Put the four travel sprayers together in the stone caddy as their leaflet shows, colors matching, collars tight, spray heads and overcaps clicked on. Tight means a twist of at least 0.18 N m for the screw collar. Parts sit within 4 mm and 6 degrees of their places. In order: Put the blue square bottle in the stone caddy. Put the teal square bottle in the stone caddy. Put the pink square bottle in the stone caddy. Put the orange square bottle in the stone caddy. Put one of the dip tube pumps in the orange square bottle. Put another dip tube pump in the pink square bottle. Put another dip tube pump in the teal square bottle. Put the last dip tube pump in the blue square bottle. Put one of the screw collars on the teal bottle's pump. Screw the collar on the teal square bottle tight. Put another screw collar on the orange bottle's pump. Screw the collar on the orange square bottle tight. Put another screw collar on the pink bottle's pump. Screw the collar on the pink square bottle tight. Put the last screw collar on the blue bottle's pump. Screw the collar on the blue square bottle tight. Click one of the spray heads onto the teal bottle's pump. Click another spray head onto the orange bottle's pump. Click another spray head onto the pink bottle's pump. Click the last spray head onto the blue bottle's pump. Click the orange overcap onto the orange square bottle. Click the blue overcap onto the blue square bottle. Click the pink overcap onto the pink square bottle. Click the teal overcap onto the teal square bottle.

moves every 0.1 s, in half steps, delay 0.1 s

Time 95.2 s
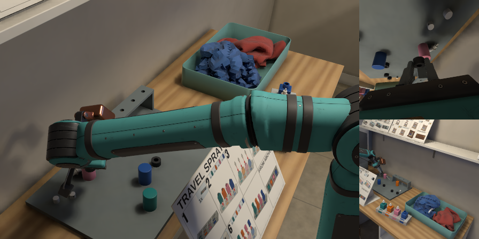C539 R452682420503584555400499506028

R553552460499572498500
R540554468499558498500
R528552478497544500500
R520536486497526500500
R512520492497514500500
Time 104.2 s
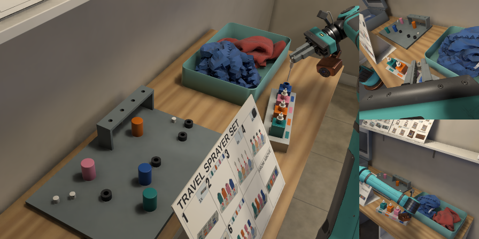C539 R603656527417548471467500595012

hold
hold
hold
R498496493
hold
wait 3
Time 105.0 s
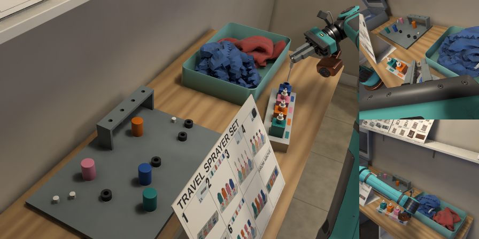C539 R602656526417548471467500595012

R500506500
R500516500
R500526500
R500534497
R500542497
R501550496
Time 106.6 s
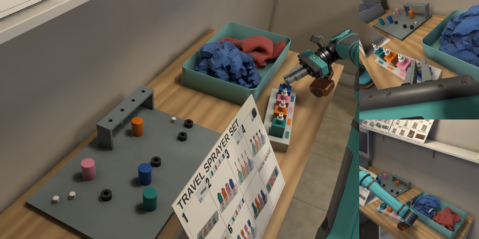C539 R602678527417548471467500595012

hold
R500498497500502500513
hold
hold
hold
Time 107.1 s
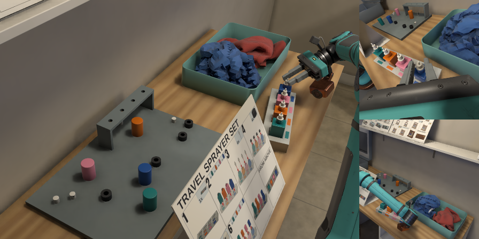C539 R602678527417548472468500595025

R501492499
R501472499
R497450494501498499500
R473442483507494484500
R444450469513488468503
R417476457518484451500
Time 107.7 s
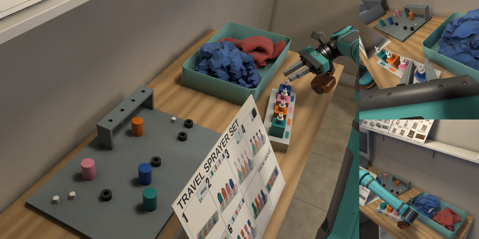C539 R602672526418550472467500594025

R407504453524482440504
R407524452530480434500
R412532456534478433505
R414532457537476433500
R414530460539474435505
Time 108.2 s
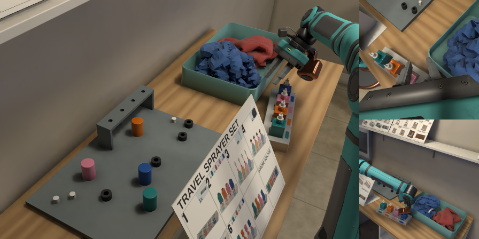C539 R583673517449582474455500589037

R411528458540472439500
R406528458540472444500
R394528454534470456500
R382530450526466470500
R372532443516464485500
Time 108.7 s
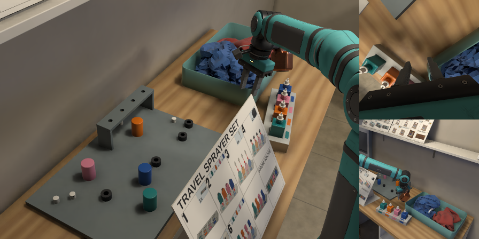C539 R564680509492600494438500579042

R366532439508466494500
R362532437503468500500
R362532437500470500500
R371530441498474501500
R385526447498480501500
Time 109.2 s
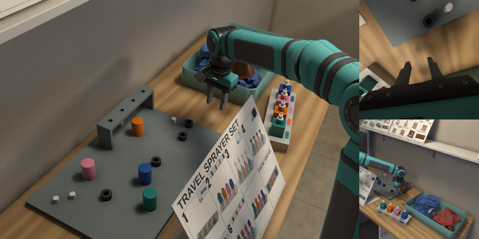C539 R536687497501600501421500561042

R411520458500486503500
R433514468499490503500
R461508480
hold
hold
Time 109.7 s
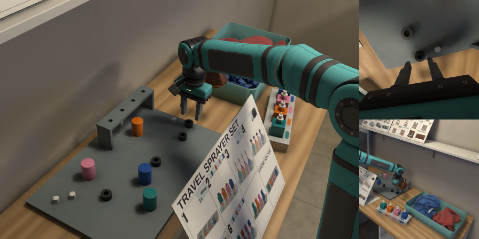C539 R518692489500600501415500552042

hold
hold
hold
R502514499
R503530501
R501540502
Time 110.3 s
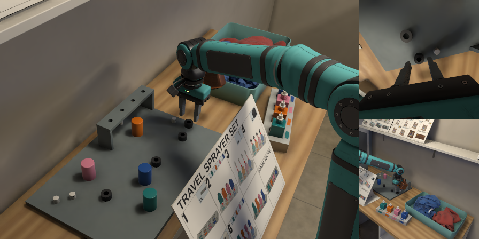C539 R517693489500600500414500552042

R500536500
R501528497
R501520497
R502512499
R500508500
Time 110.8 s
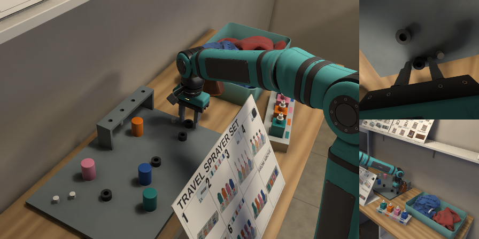C539 R517700489500600500415500552042

hold
hold
hold
R501496497500500500481
hold
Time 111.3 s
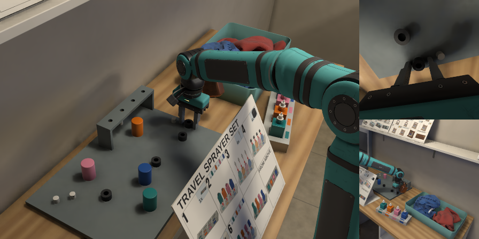C539 R517701489500600500415500552040

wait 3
R501498497500500500493
hold
hold
R508472498500496500500
R519448496500490500500
R550426491500476500500
R585422483500460500500
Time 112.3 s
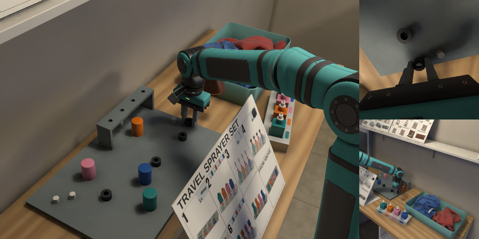C539 R518698489500600500413500550028

R614428480500446500500
R630436476500436500500
R632444476500430500500
R632448475502428500500
R632448475502426498500
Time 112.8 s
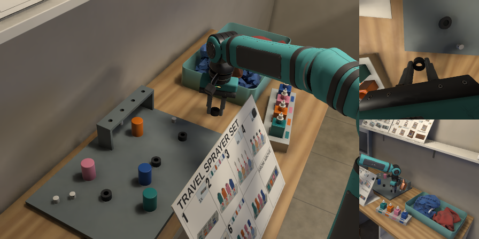C539 R540684486499600500401499515028

R633448475502426498500
R634448477500426498500
R634448475500430500500
R629450477500438500500
R618454479501448498500
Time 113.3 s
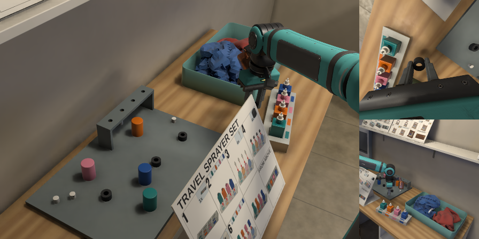C539 R568674481499600500407499463028

R597462482499462497500
R571472487499474497500
R543482491
hold
hold
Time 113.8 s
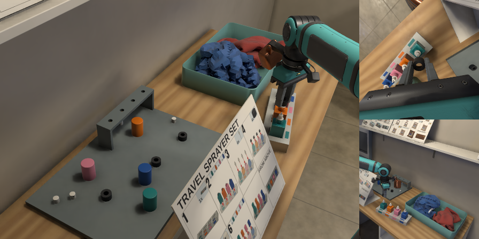C539 R587666478500600500421500439028

hold
hold
R500520497
R498540499
R498556499
R500556500
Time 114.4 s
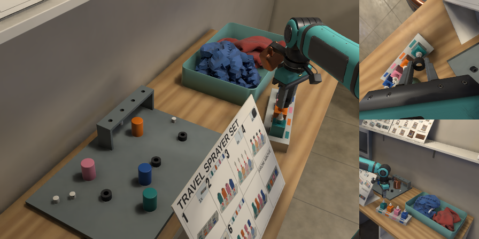C539 R588669477500600500421500439028

R501548498
R501538498
R500526497
R500518497
R500510497
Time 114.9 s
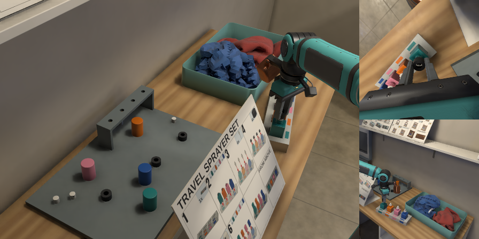C539 R587679478500600500421500439028

R501506498500502503500
R500504497498516506500
R500502497495534509500
R501500496488546503500
R501500496484550492500
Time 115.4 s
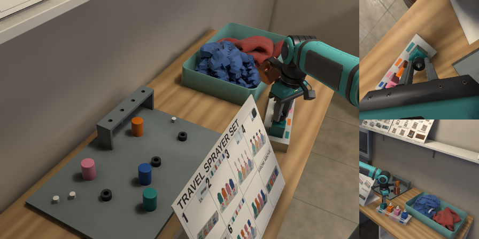C539 R587681478497600499417497445028

R502502497490552481500
R503502499506552474500
R503502499522552483500
R503500499530552497500
R500500498525552516500
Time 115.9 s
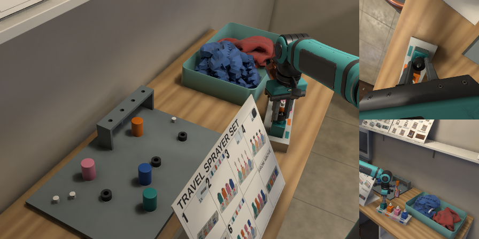C539 R588681478506600497402505479028

R498500498512552528500
R498502498493552528500
R498502498479552519500
R500502498476552501500
R502500498481554487500
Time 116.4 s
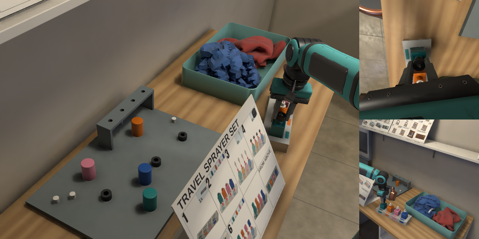C539 R587681478493600503402493517028

R501502498494556483500
R501502497505562488500
R501504497509568494500
R501504497505570497500
R501504497502552499500
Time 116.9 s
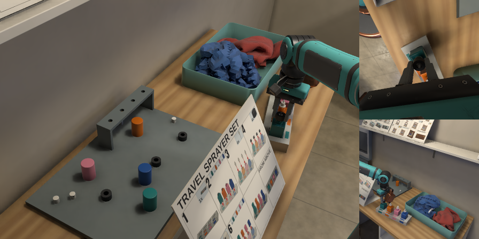C539 R588681478500600499417500556028

hold
R501504499500510500500
hold
hold
R500500497500544500500
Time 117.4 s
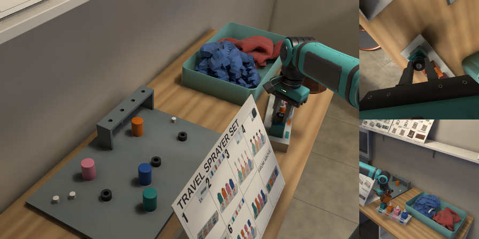C539 R588681478500600500432500573028

R500500497500590500500
R500500497500624500500
R501502498500636500500
R501502498500638500500
R500502498500640500500
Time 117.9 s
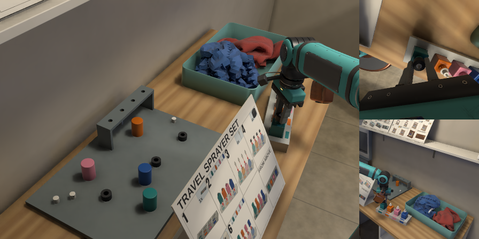C539 R588682477500600500483500599028

R500500498500640500500
R500500500500640500500
R500500500500640500500
R500500500500632500500
R501500499500594500500
